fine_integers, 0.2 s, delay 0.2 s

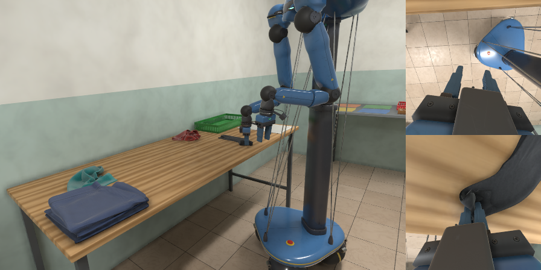R 286 -171 19, -3 -15 -99, -20 -97 15, 10. L 272 225 161, 7 -11 -99, -81 -58 1, 45. Base. Camera 565 1399 505, 1 -97 -26, -100 1 -5
28593,-17126,1896,29789,-3012,-159,1022,27241,22511,16139,27324,-14047,1660,4524,0,0,0

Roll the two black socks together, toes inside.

28488,-17462,1775,29798,-2999,-190,621,27263,22498,16144,27325,-14047,1655,4524,-12,-2,3
